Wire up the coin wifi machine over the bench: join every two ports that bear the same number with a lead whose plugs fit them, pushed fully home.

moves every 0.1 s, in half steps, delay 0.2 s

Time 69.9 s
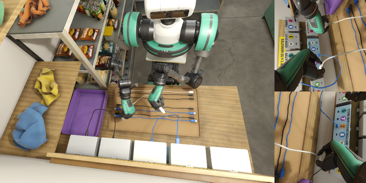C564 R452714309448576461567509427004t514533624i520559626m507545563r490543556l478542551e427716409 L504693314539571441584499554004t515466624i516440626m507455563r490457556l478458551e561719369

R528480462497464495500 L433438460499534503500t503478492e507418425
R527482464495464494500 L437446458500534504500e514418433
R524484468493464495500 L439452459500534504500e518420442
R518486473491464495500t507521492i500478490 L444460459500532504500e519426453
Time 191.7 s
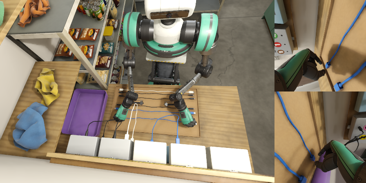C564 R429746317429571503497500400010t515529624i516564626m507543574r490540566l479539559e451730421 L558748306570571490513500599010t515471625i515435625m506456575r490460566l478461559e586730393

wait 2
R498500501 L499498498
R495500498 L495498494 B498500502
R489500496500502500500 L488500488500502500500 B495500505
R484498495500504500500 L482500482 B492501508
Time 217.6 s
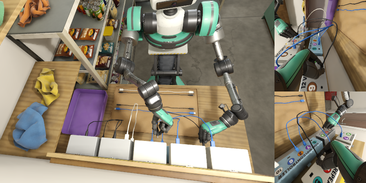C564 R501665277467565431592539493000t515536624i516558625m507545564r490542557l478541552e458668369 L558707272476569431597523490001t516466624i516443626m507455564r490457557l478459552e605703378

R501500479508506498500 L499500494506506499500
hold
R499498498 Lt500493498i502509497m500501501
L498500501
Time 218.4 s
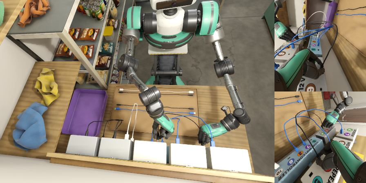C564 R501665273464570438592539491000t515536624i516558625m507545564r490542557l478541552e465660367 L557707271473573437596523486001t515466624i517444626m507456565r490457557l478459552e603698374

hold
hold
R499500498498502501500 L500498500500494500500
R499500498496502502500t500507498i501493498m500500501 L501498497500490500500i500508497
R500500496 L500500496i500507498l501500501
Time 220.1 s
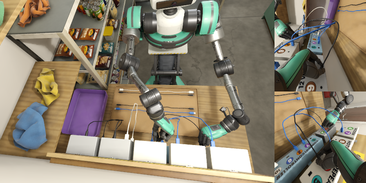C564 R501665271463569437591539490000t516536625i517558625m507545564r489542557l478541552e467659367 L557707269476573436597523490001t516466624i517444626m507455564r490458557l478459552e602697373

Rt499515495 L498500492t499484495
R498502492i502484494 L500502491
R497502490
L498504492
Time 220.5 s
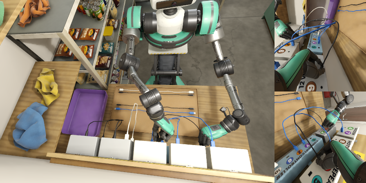C564 R501665271463569437591539490000t516537624i516557625m507545563r490543556l478542551e467659367 L557707268476573436597523490001t516465624i517445626m507455563r490457556l478459551e602697373

R498504492 L496504493
hold
R500502491 L496500493
L499500494
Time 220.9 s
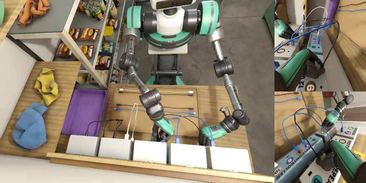C564 R501665270463569437591539490000t516537624i518557625m507545563r490543556l478542551e467659367 L557707268476573436597523490000t516465624i517444626m507455563r490457556l478459551e601697373

hold
R498502492
hold
hold
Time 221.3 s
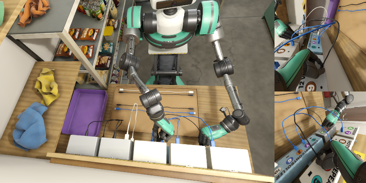C564 R501665270463569437591539490000t516536624i518557625m507545563r490543556l478542551e467658367 L557707268476573436597523490000t516465624i517444626m507455563r490457556l478459551e601697373

hold
R500500496t498517494i501484493r500500499
R499498498
R500498496
R498500492t500517494
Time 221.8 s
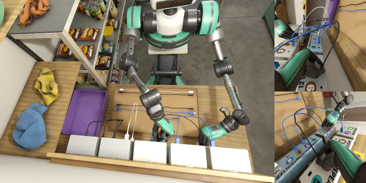C564 R501665271463569437591539490000t516536624i517557625m507545563r490543556l478542551e467659367 L557707268476573436597523490000t516465624i517444626m507455563r490457556l478459551e601697373

R497500490
R498502487
R498502487
hold
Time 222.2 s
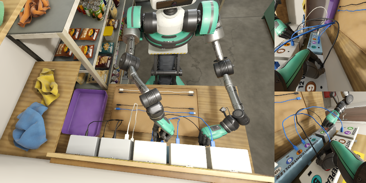C564 R501665270463569437591539490000t515537624i517557625m507545563r490543556l478542551e467658367 L557707268476573436597523490000t516465624i517444626m507455563r490457556l478459551e601697373

hold
hold
R497502490t499521492i503480492 L498502492t500481493i502519492
R496502488t501531486i505471485r500500501 L499502489t502471487i505529485
R496504484t501532484i505469483 L498502487t502468484i506532482
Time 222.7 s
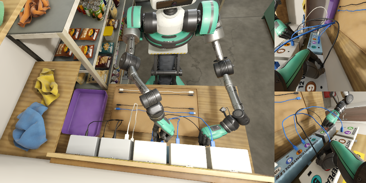C564 R501665270463569438591539490000t516537624i517557625m507545563r490543556l478542551e467658367 L557707268476573436597523490000t516465624i517444626m507455563r490457556l478459551e601697373

R496504479t501532484 L498504483t502467484i507533482
R494506474i505469483r500500499 L499506476
R495506471 L500506473t502469485i507533481
R495506471t503531484i505469483 L501504475
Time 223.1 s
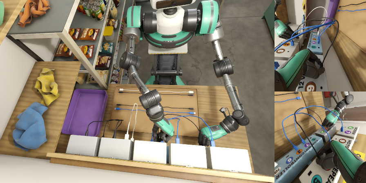C564 R501665270463569438591539490000t516538624i517557625m507545563r490543557l478542551e468657367 L556707268476573436597523490000t517463624i516444626m507455563r490457556l478459551e601696372

R498504479
R501500488t502527486i504477487 L501502493
R504496498 L501502502t500469485
R503494501 L501502502
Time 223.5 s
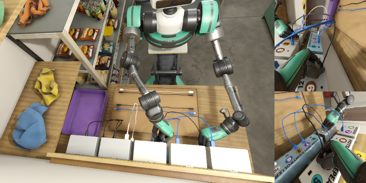C564 R500666269464568437591539490000t518542623i518551623m507545563r490543556l478542551e469656367 L556707267476573436597523490000t517464624i516445626m507455563r490457556l478459551e600695371

R502494499500502500500t502528485i505476486
R504494498
hold
Lt501473488i506530484
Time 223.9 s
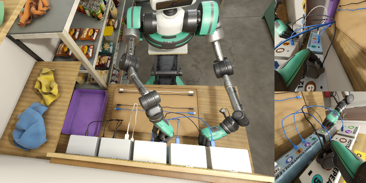C564 R500666269463569437591539489000t517542623i517551623m507545563r490543556l478542551e467658367 L556707267476573436597523490000t516464624i516445626m507455563r490457556l478459551e601697372

Rt502525488i505478488 Lt500477491i505525488
R502496499t501520491i503483492 Lt499479492i504524489
Rt500517493i502486494 Lt498486495i503517493m500500499r500500499l500499499
R502498499t500515494i502488495 Lt498487496i502515495
R502498499t500513495i502489495 L500500500t498493498i501508497
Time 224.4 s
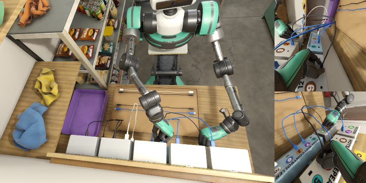C564 R500666269463569437591539489000t517542623i517551624m507545563r490543556l478542551e467658367 L556707267476573436597523490000t515465624i517445626m507455563r490457556l478459551e601697372

Rt500508497i501494497m500500502r500499502l501499501 Lt500497499i501503499l500501501
Rt499497500i499504500m499500504r500498506l501498505 Lt501500500i501500500m500500501r500500501
Rt498489501i498511502m499499509r500499506 Li500499500
Rt498489501i498511502r500498508l500499504 Lt500501500i500499500
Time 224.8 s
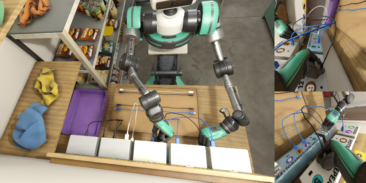C564 R500666269463569437591539489000t517541623i517552624m507545564r490542557l478542551e467658367 L556707267476573436597523491002t515466625i516444626m507455562r490457555l477458551e601697372

Rt499491501i499510501r500499505l500499503 Lt500502499i500498499
Rm500500503r500499503l500499504 L500500500t500505499i500494499m500500502r500501501l501500501
Rr500500501l500500504 Lt500509499i499488499m500499504r500502504l501502503
Ri499502501r500500501l500500505 Lt500507500i499490500m499501506r500501504l501501502
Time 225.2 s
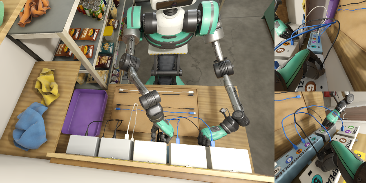C564 R500666269463568437591539489008t515530624i515563625m506544572r490540565l479539557e467658367 L556707267476573436597523490004t516468624i517442626m507455563r490457556l477459551e601697372

Rt500501500l500500502 Li499495500m499502508r500503504l501501505
Rt500506499i500497499m500500499r500500499l501500499 Lt499501501m499502507r500501506
Rt500500501i500499500m500500501r499500500l500500498 Lm500501504
Rt500499500m500500501r499500500 Lm500500502l500500502
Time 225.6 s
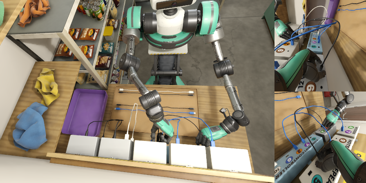C564 R500666269463568437591539489009t515530624i515565626m506544574r490540566l478539561e467658367 L556707267476573436597523490016t515475624i516431625m506457571r490460561l478460555e601697372

Rm500500501r500500501 Lt500499500r500500502l500500502
Rt500498500
Rt500499500i499501500
Ll501501501
hold
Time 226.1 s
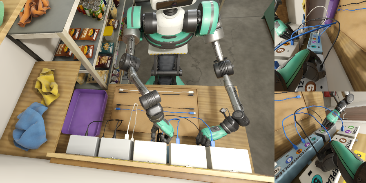C564 R500666269463568437591539489009t515530624i515563625m506544574r490540566l478539560e467658367 L556707267476573436597523490016t515475625i516432625m506457574r490460566l478461559e601697372

R499498503
R501498515
R503500525
R504500531
R505500533
R504498527
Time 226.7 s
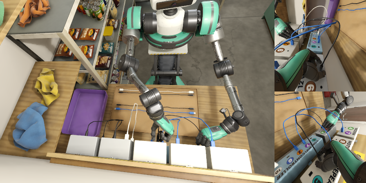C564 R501666272463568437591539489009t515530624i515564625m506544574r490540566l478539560e465661367 L556707267476573436597523490016t515475625i516432625m506457574r490460566l479461560e601697372

R504498521
hold
hold
R500500500
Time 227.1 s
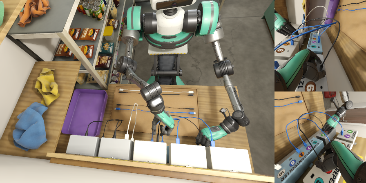C564 R502666277463568437591539489009t515530624i515564625m506544574r490540566l478539560e462665368 L556707267476573436597523490016t515475625i516432625m506457574r490460566l479461560e601697372

hold
hold
R504498503t500505500i501495500
R504496504
R503496501
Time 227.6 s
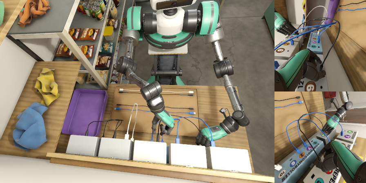C564 R502666278463568437591539489009t515530624i515564625m506544574r490540566l478539560e462665368 L556707267476573436597523490016t515475625i516432625m506457574r490460566l479461560e601697372

R500498496t500504499i500496499m500500499r500500499
R498498492t500501500i500499500m500500499r500501500
R498498492t500504499i500496499r500500499
Rt501510497i502490497m500500497r500500497l501500498
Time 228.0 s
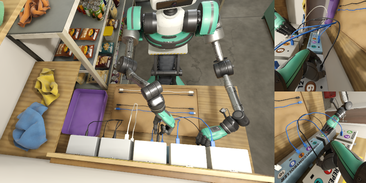C564 R502665277463568437591539489000t515535624i516558625m506544574r490540566l478539560e462665368 L556707267476573436597523490016t515475625i516432625m506457574r490460566l479461560e601697372

Rt500502500i500498500m500500501r500499500l501500500
Rt500499500m500500501r500500501
Rt501506498i501494498m500499500r500501500l500500499
R500500500t501514495i502486494m500500497r500500497l500500497
Rt502516494i503485493r500500497
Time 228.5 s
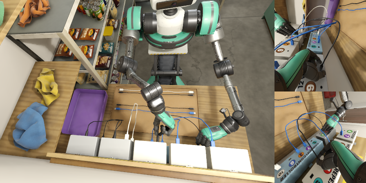C564 R502665277463568437591539489000t515537624i516556625m506544574r490540565l479539559e463664368 L556707267476573436597523490016t515475625i516432625m506457574r490460566l479461560e601697372

Rt501509497i502491497m500500497r500500497l501501497
R499496503t500503499i500497499m500500497r500500497
R499494503i500497499m500500497r500501498l500501498
R497496495
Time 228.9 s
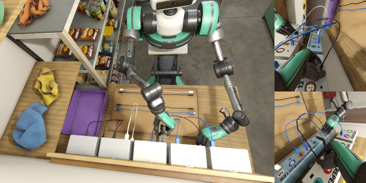C564 R502665276463568437591539489000t516540623i517554624m506544571r490540562l479539556e463664368 L556707267476573436597523490016t515475625i516432625m506457574r490460566l479461560e601697372

R496500487t500503499i500497499l500500501
R495502480t501504499i501496499l500500501
R495502480t500500502i500500502m500500506r500499506l500499505
R496502488
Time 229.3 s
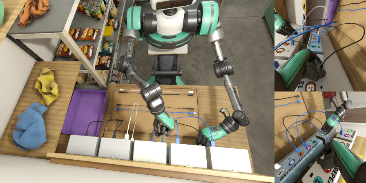C564 R501665275463569437591539489000t515541623i517553624m506544568r490541560l479540554e463663367 L556707267476573436597523490016t515475625i516432625m506457574r490460566l479461560e601697372

Rt500501501i500498500
Rt500503499i500496499
R500498500t501510496i502489496m500500499r500501498l501500499
Rt501511496i502489496m500500497r500500497l501500497
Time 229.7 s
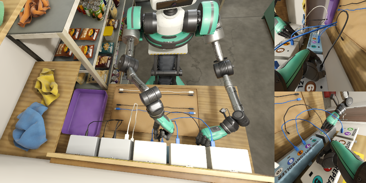C564 R501665273463569437591539489000t515540625i517553626m506543574r490540566l478539559e465661367 L556707267476573436597523490016t515475625i516432625m506457574r490460566l479461560e601697372

Rt500504499i501495499
Rm500500497r500500497l500500497
Rm500500497r500500497
Rm500500497r499501498l500501498
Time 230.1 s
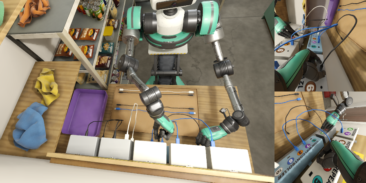C564 R501665272463568437591539489000t515541624i517552626m506544571r491540564l479539557e465661367 L556707267476573436597523490016t515475625i516432625m506457574r490460566l479461560e601697372

Rl500501499
hold
hold
hold
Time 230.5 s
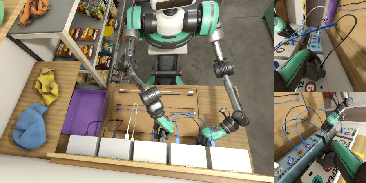C564 R501665272463568437591539489000t515540624i517552626m506544568r490540561l479540555e465661367 L556707267476573436597523490016t515475625i516432625m506457574r490460566l479461560e601697372

hold
Rt500504498
Rt500503499i500497499m500500501 L501498502
R500498504t500496499i499504500m500500502r500500502l500500502 L501494506
R501498511t500488500i499514501m500500505r500499503l500500503 L500490509
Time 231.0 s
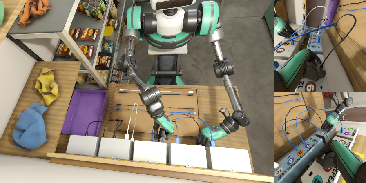C564 R501665272463568437591539489000t515540624i517552626m506544568r490541561l478540555e465661367 L556707267476573436597523490016t515475625i516432625m506457574r490460566l479461560e601697372

R500496513t500485500i498517500m500500506r500499503 L501484511
R499490516t500498500i500504500m500500502r500500502 L505484515t500501500i499499500
R498484523t500498500i499503499m500500502r500500502l500500501 L516490523
R495480536503504496500t500497500i499503500 L530496539
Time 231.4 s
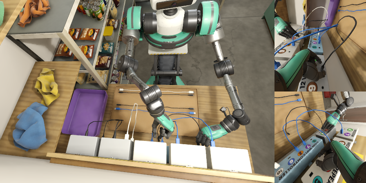C564 R501665274463568437591539489007t515531624i516562626m506543573r490540564l478540557e464662367 L557706269476573436597523491016t515475625i516432625m506457574r490460566l479461560e602697373

R492480546505508491500t500495500i499506500r500500502e469508504 L548498557
R486486554507514488500l501499501e453504508 L560496571
R484500557512520483500e445506511 L561496579501498502500
R481514556515526477500e451518513 L550500578504492504500
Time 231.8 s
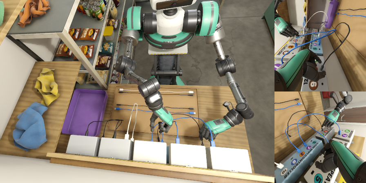C564 R500661281464570439592537487013t515527624i515567626m507544574r490540566l478540558e459664368 L563704276476573436597523491017t515476625i515431625m506457574r490460566l479461560e608702379

R480526554517528476500 L527502567507482510500
R478532551515528477500l500500501 L503504556510474515500
R478534551515526477500 L487506546511470517500
R478534551515524477500 L474506542513468518500
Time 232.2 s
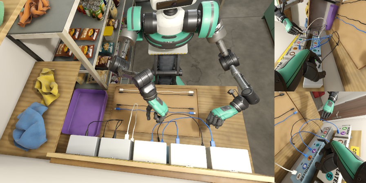C564 R496664293466581452593525474015t515526624i515568626m507544574r490540566l479539559e449668371 L573704292478573436596527498017t515476625i515431625m506457574r490460566l479461560e619709393

R477536554514524479500 L464506540513468518500
R476538554514526479500 L459508538512468519500
R477542556516526479500 L452510537512466519500
R476546559516526479500 L446510536512466519500e453538537
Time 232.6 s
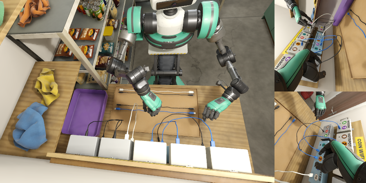C564 R492672305472590467590513459015t515526624i515568626m507544574r490540567l478539560e442678376 L568705301483576438590538522017t515476625i515431625m506457574r490460566l479461560e619716405

R476548559513528478500 L443508533513466518500e439540530
R473550558515528477500 L439508530513466518500
R475550557515526477500 L439510526514466515500
R477548556515526477500 L441510520514466515500
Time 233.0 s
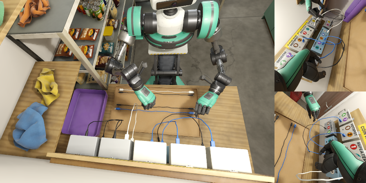C564 R487682318483597481582504443015t515526624i515568626m507544574r490540567l478539560e434690385 L557708309488580441575546547017t515476625i515431625m506457574r490460566l479461560e610723413

R478546555515528477500 L443510519512466516500e443516511
R477542554517528476500 L446512518512468516500e465508506
R478538551518528478500 L452516515511468517500e475506503
R481536547518528478500 L453518514509468518500e476506505
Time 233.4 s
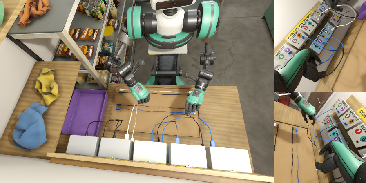C564 R482692330498600494569497428015t515526624i515568626m507544574r490540567l478539560e427700398 L545710314492584446555549568017t515476625i515431625m506457574r490460566l479461560e595729416

R482536545519528479500 L455524513508466521500e478506509
R482536540518526482500 L460528513505468520500e482504509
R486536531515520486500 L470536511504474516500e493504512
R492530520511512490500 L479532508501484511500e499502512
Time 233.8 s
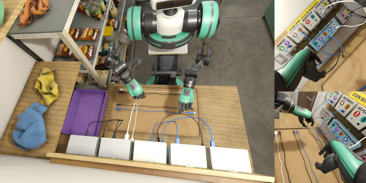C564 R479700341515599505552497415015t515526624i515568626m507544574r490540567l478539560e424708413 L534714318492586450530549581017t515476625i515431625m506457574r490460566l479461560e589730417

R495516509504506496500 L491518504501492506500e501500506
R499506503
L502500499
hold
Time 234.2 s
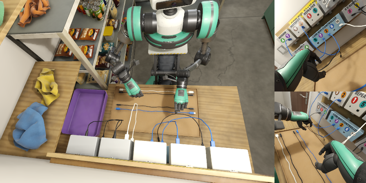C564 R477706346523597511543500410015t515526624i515568626m507544574r490540567l478539560e423711421 L529720319491586451515550585017t515476625i515431625m506457574r490460566l479461560e588731419

hold
L499508494t500499500i500501500e507498492
L497518486t501495499i501503500r500500499l500500499e515496486
L497524481t501491498i501507499m500500497r500500497l500500498e520494481
L496526479t500496500i500504500m500499501r500499500l500499500e514494484
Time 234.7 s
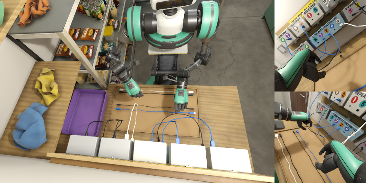C564 R477706346523597511543500410015t515526624i515568626m507544574r490540567l478539560e423711421 L529720319491587451514550585017t515476625i515431625m506457574r490460566l479461560e589730419

L497524481t499500500i500501500m500499501l500500501
L498518487t500497499i500503499m500499500r500499499l500500499
L498510492t500498500i500503500m500500501r500500501l500500501
L500506496t500498501
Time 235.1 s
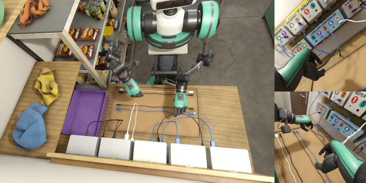C564 R477706346523597511543500410015t515526624i515568626m507544574r490540567l478539560e423711421 L529726315492587451515550585010t515470624i516435625m506456574r490460566l479461559e592729416

Lt500499501l500500501
Lt500497501i500503501
Lt500496500i500503500
Lt499495500i500505500
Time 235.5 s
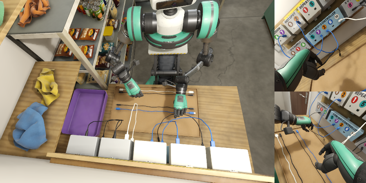C564 R477706346523597511543500410015t515526624i515568626m507544574r490540567l478539560e423711421 L529728314491587451515550585006t515468624i516438625m506457574r490460566l478461560e592729416

Lt500495500i501506500
Lt500495500
Lt500495500i501505500
Li500505500
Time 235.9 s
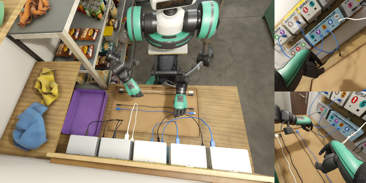C564 R477706346523597511543500410015t515526624i515568626m507544574r490540567l478539560e423711421 L529728314491587451515550585000t515463625i516442626m506456574r490460567l478461560e592729416

Lt500495498i500506498m500500499r500500499l501500499
Lt501490496i502511496m500500497r500500497l501500497
L498498501t501491497i502509497
L497490504501504502500t501495499i501505499m500500497r500500497l501500497
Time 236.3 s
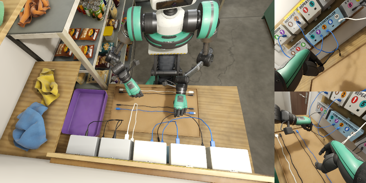C564 R477706346523597511543500410015t515526624i515568626m507544574r490540567l478539560e423711421 L529728314491587451515550585000t515459625i516447626m506456574r490460566l478461560e592729416

L495478507501506502500t501492497i501508497m500500497r500500497l500500498
L492460511504510503500t501488496i501512495m500500497r500500497l500500498
L490446516505516506500m500500497r500500497l500500498
L490436516506520508500m500500497r500500497l501499498
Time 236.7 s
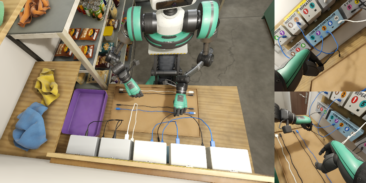C564 R477706346523597511543500410015t515526624i515568626m507544574r490540567l478539560e423711421 L528725314490587451516550585000t515458624i517448626m506456570r490460563l479461556e592729415

L488436517506520508500m500500497l501499498
L490436516508518507500m500500497r500499497l500499498
L491440513508518507500m500500497
L490442512508518507500l500499499
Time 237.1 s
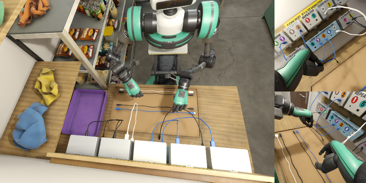C564 R477706346523597511543500410015t515526624i515568626m507544574r490540567l478539560e423711421 L525713318479588457524547585000t514458624i517448625m506456567r490460559l479460553e594727409

L491442509508518507500m500499498r499499499l500499499
L492442511509518505500
L494442510509516505500r500499499l500499499
L492444511508516507500r500499499
